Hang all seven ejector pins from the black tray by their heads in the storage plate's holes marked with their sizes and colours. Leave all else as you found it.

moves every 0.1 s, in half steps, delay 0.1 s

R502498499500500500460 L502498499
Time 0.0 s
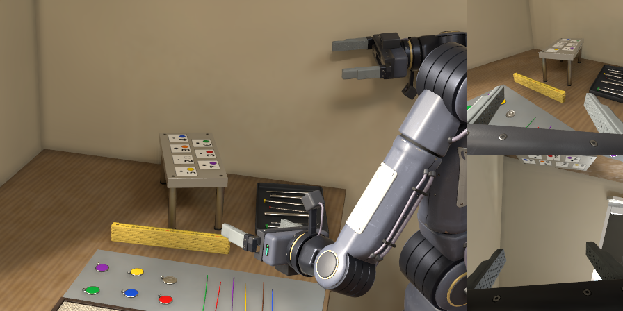C523 R561607636401512495507521402110e690580612 L519656543447517583585515551110e585577507

R501502497505500498460
R498506495515498493460
R496512491525494487460
R492518488535492480460
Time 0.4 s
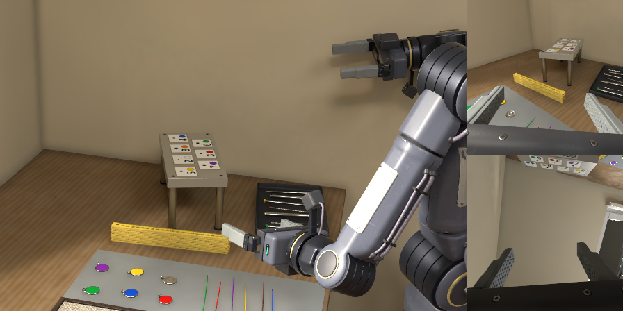C523 R560608635401516495509527404079e690580612 L519656543447517583585515551110e585577507

R491522484544488476460
R487526482549486473460
R487530480554480469469
R487532482556476468500
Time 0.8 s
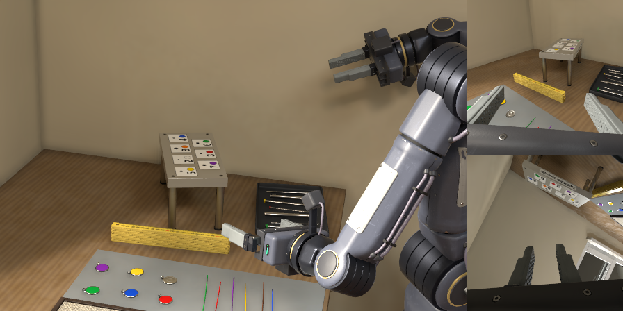C523 R558613631407536494525554420022e687579612 L519656543447517583584515551110e585577507

R490534483555474467500
R489536481553470467500
R487536480551466466500
R487536480549462467500
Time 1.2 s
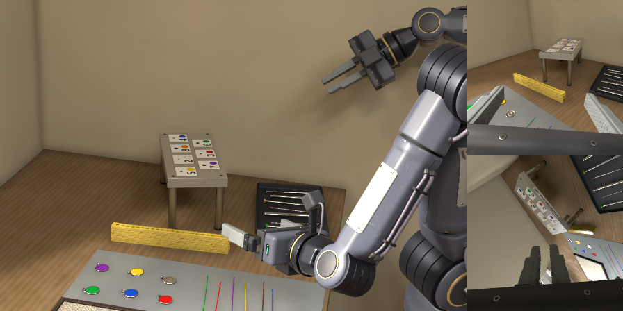C523 R555620627419559495554570454013e680578613 L519656543447517583584515551110e585577507

R488534479544460467500
R488534479543456468500
R488536477540452467500
R488538477536452468500
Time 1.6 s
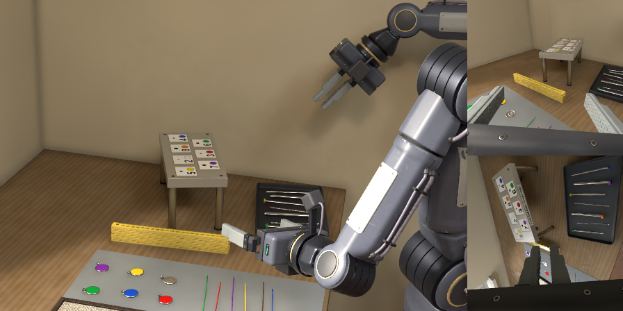C523 R552628623438578496578562499013e667578613 L519656543447517583584515551110e585577507

R487538480532452468500
R486538478531448466500
R488538479527446466500
R488540477523444468500
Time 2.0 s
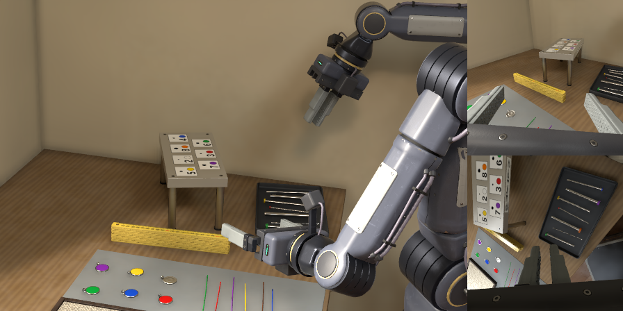C523 R548637618460592497583537542013e652580613 L519656543447517583584515551110e585577507

R488544479518444468500
R488544477516442467500
R486544478511442466500
R485550476507440466500
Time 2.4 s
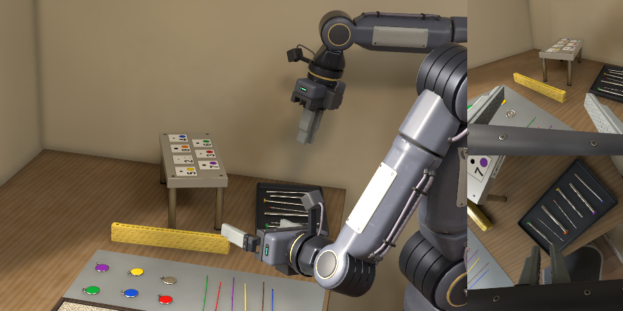C523 R545646614485599498563511577013e635586613 L519656543447517583584515551110e585577507

R485554476502440466500
R487556475501440467500
R486566473497442469500
R484572474493450470500
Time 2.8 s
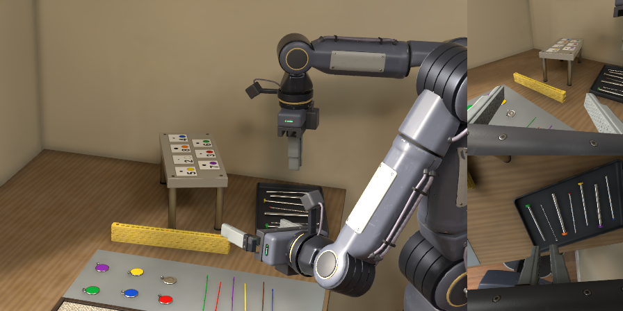C523 R541658608512599499524498597013e615598611 L519656543447517583584515551110e585577507

R485576476494462476500
R490570483497478488500
R495552489498492496500
R500536496500498500500
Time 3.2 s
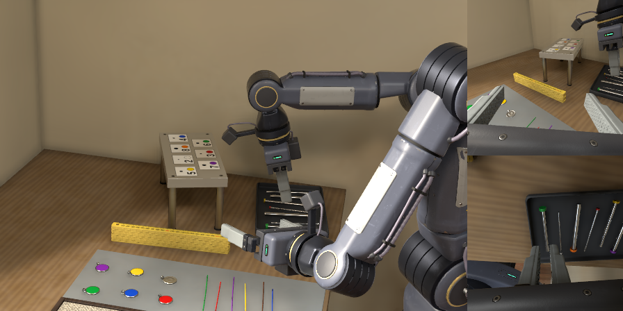C523 R538674604526597500500500600013e602612607 L519656543447517583584515551110e585577507

R501524497
hold
hold
hold
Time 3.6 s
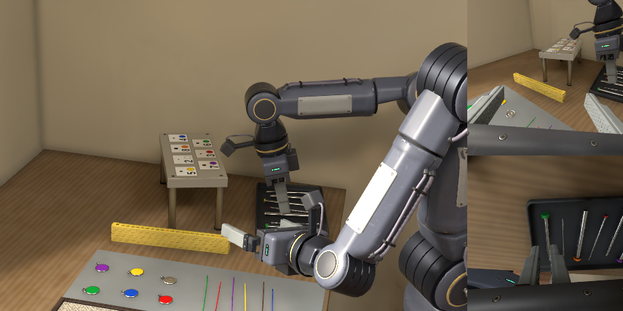C523 R538678603526597500499500600013e601614607 L519656543447517583585515551110e585577507

R503498501
hold
R504496500
R504496500
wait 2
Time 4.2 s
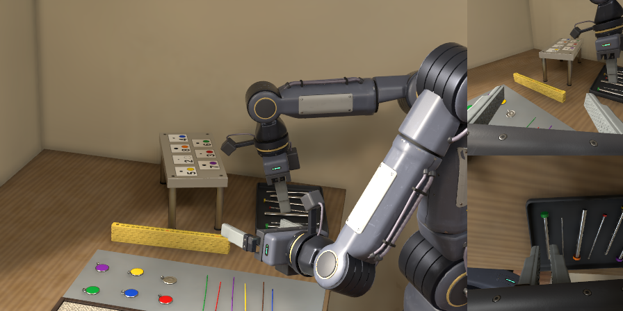C523 R538677604526597500500500600013e601613607 L519656543447517583585515551110e585577507

R505508502
R507518501
R508526503
R508532503
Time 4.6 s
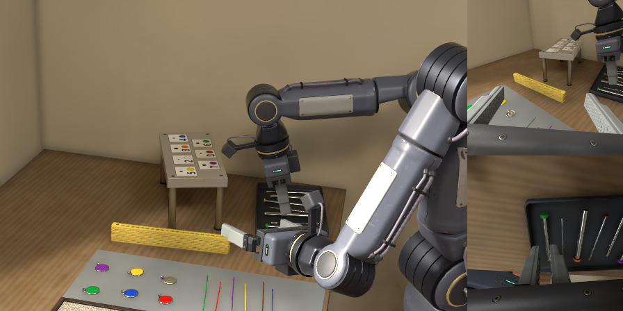C523 R539680604526597500499500600013e601613608 L519656543447517583585515551110e585577507

R508532503500498500500
R507528501
R505522502
R504516500
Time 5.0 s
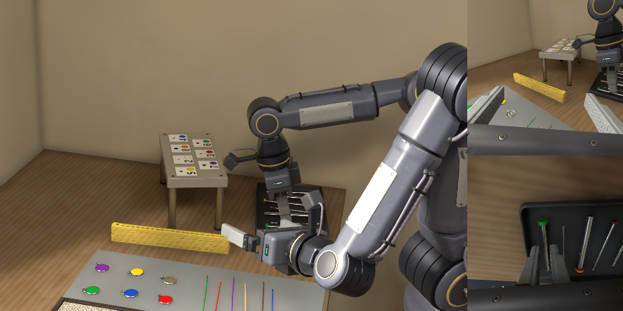C523 R540686604526597501499500600013e601614609 L519656543447517583585515551110e585577507

R503510501
R502508499
hold
hold
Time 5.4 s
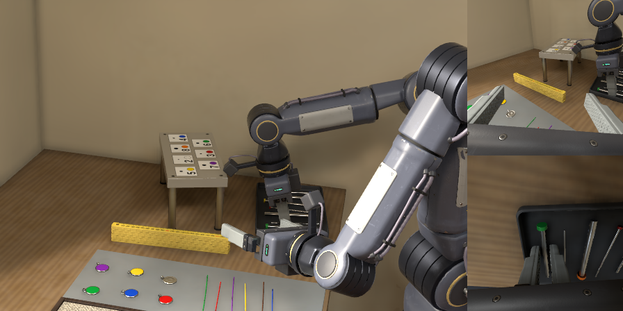C523 R540689605526597501499500600013e601614609 L519656543447517583585515551110e585577507

R502502499500500500487
hold
hold
hold
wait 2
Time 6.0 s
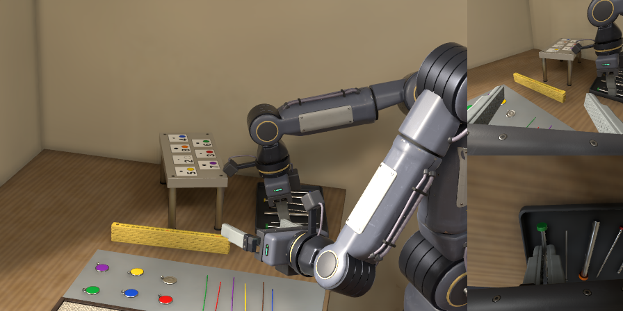C523 R540689604526597501499500600004e601614609 L519656543447517583585515551110e585577507

hold
hold
hold
R502486504
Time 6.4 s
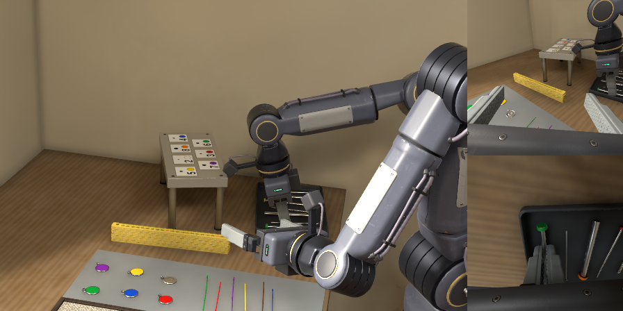C523 R540689604526597500499500600004e601614609 L519656543447517583585515551110e585577507

R500468504
R492444510502502504500
R483432516501502508500
R468420527505502522500
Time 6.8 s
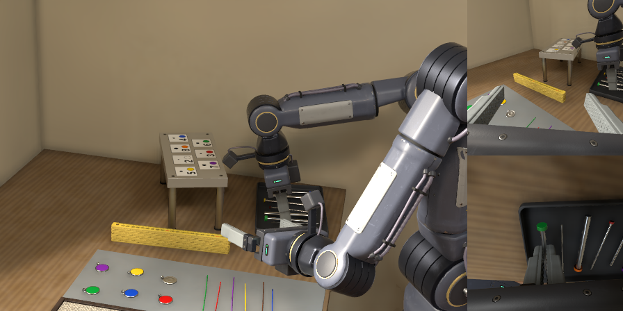C523 R539683606525597501499499600004e602613609 L519656543447517583585515551110e585577507

R454412540512506536500
R445414549516508550500
R440420553515510559500
R438426556516510565500
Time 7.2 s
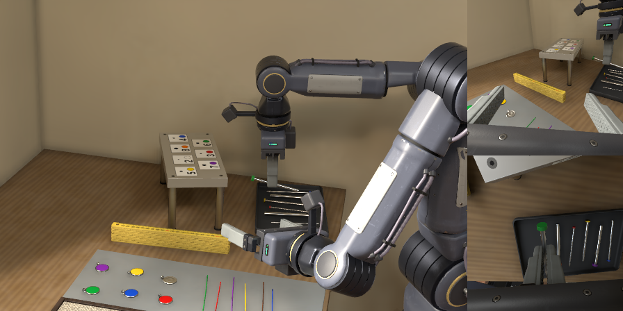C523 R530666613502600507504493600004e607606609 L519656543447517583585515551110e585577507

R436434557516512570500
R436442557512510571500
R439450556511508569500
R439454554510508570500
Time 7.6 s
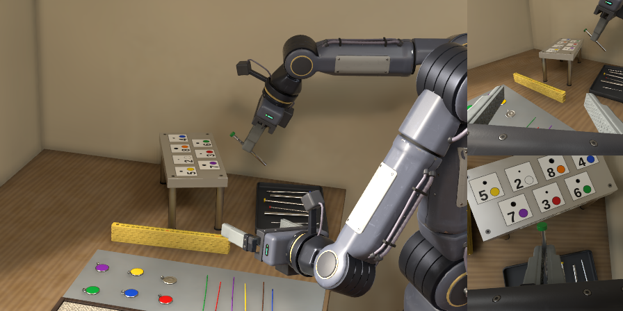C523 R517653624461591518515487598004e620595612 L519656543447517583585515551110e585577507

R437458555508508571500
R437464555507506569500
R441472550504502564500
R446486546503500551500
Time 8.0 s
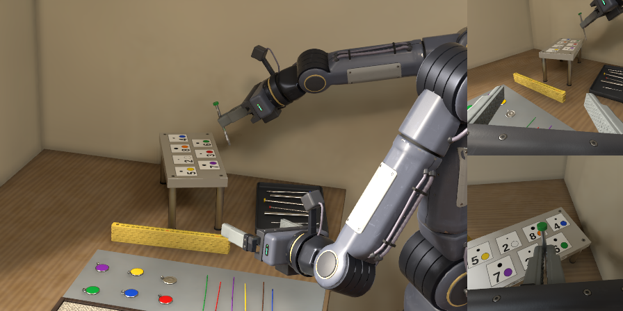C523 R503644636424560526527492596004e624592612 L519656543447517583585515551110e585577507

R455498542502500539500
R472510526501500522500
R487516515
R498512505
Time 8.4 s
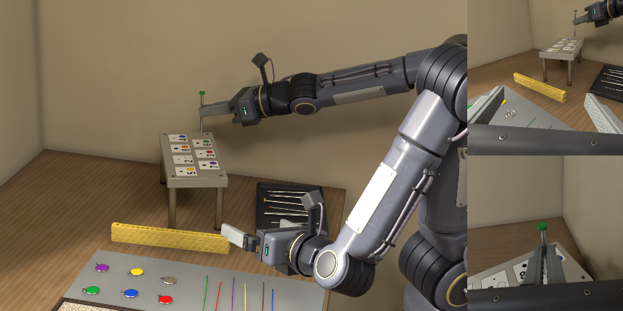C523 R492642645409531527529500596005e615597605 L519656543447517583584515551110e585577507

hold
hold
hold
hold
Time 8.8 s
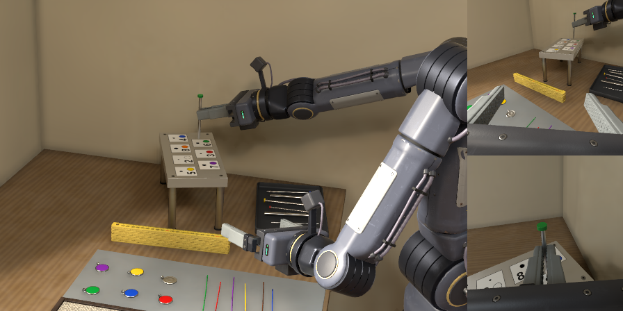C523 R491644646409530527529500596005e614598605 L519656543447517583585515551110e585577507

hold
R502500499
R500506500
R500508500501500502500
R500508500
R502506499
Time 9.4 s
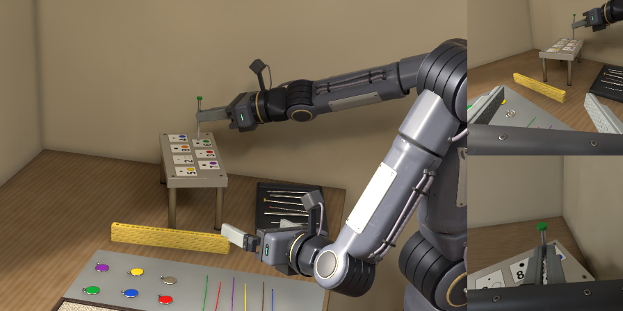C523 R491646646408530527529500596005e613599604 L519656543447517583585515551110e585577507

R503504501
R503502501
hold
R502500499
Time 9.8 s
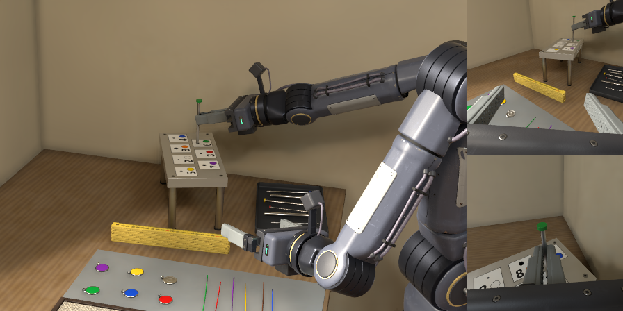C523 R490647646408529527529500596005e612600603 L519656543447517583585515551110e585577507

R504500498
hold
R504500500
hold
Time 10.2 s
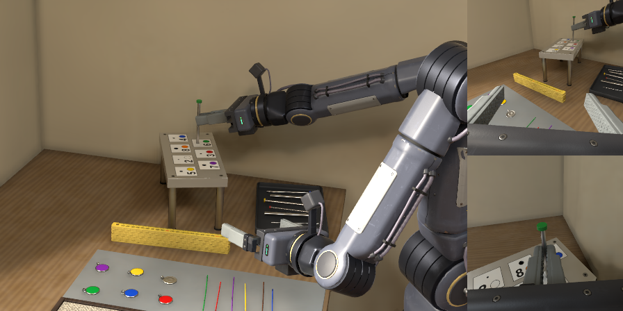C523 R491647646408529527529500596005e612600603 L519656543447517583585515551110e585577507

R503498501
R503498501
R502500499
R502504499
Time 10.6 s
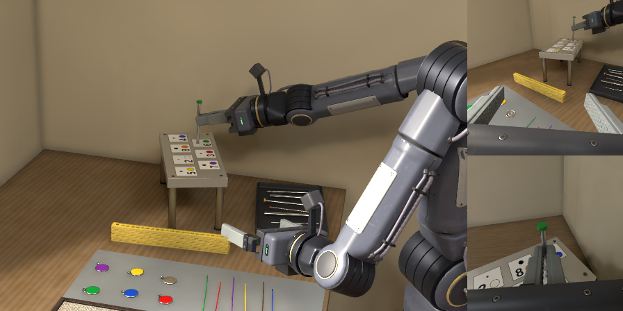C523 R491647646408529527529500596005e612600603 L519656543447517583585515551110e585577507

R502506499
R502508499
R502508499
R502508499
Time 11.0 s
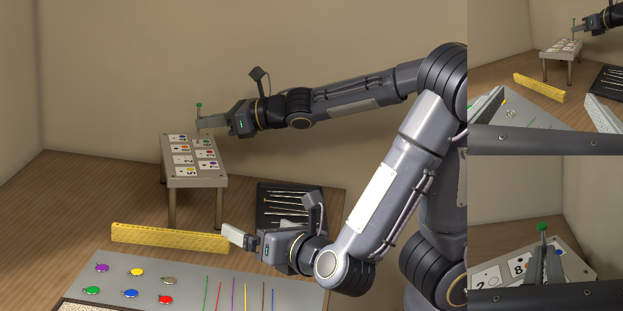C523 R491650646408529527529500596005e611600602 L519656543447517583585515551110e585577507

R503506501
R503510501
R502508499
R502508499
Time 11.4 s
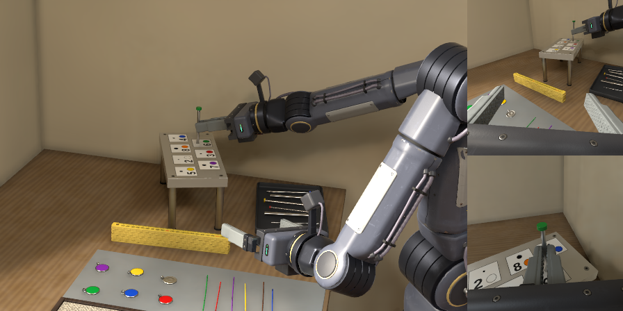C523 R491652646408529527528500596005e610601601 L519656543447517583585515551110e585577507

R502510499
R503512501
R503508501
R503508501
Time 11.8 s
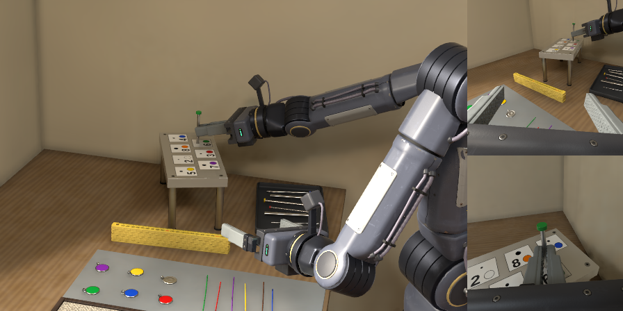C523 R491654646408529527529500596005e609602600 L519656543447517583585515551110e585577507

R503510501
R502510499
R502510499
R502510499
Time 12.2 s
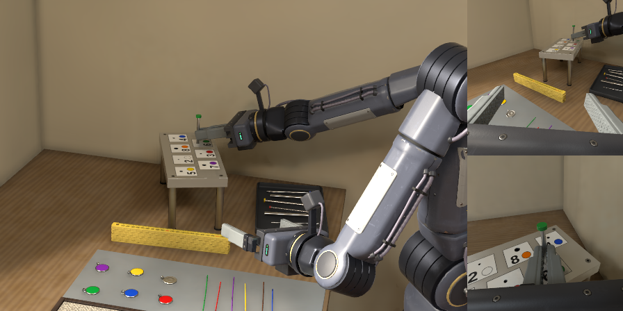C523 R491656646408529527529500596005e608603599 L519656543447517583585515551110e585577507

R502508499
R502504499
hold
hold
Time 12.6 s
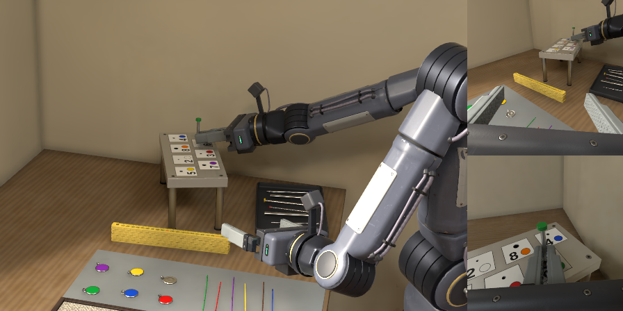C523 R491658646408529527529500596005e607604599 L519656543447517583585515551110e585577507

R503500501500500500510
hold
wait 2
R502496499
R502496499
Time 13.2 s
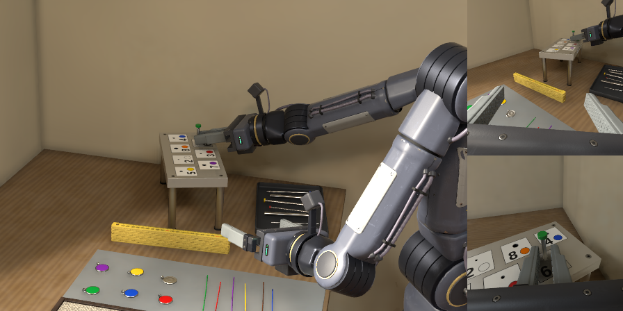C523 R491658646408529527529500596015e607604599 L519656543447517583585515551110e585577507

hold
hold
hold
R514488496
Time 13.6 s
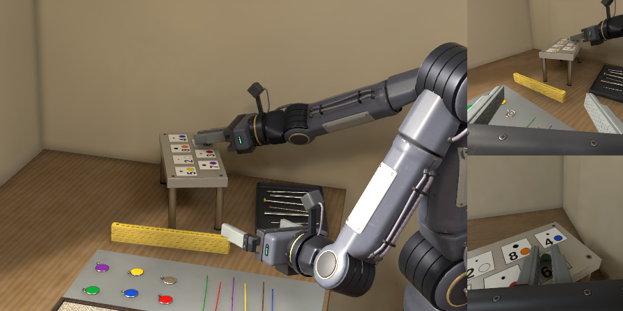C523 R491658646408529527529500596015e607604599 L519656543447517583585515551110e585577507

R526478490
R542470481494502501500
R557472475483504501500
R563478470465510500500
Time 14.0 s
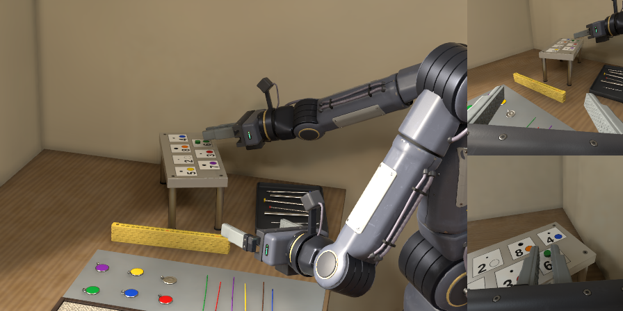C523 R497654643409530527530503595015e611600597 L519656543447517583585515551110e585577507

R560488469447516500500
R552496470438520499500
R548500474436522500500
R543504474436524498500
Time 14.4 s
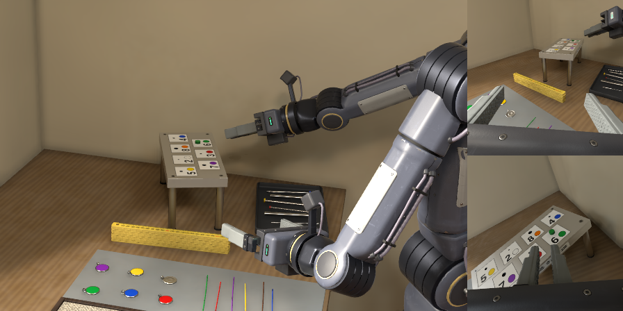C523 R508652637412540525541538583015e623590600 L519656543447517583585515551110e585577507

R541504475437524497500
R538506477439526497500
R537508479442528498500
R536510477443530495500
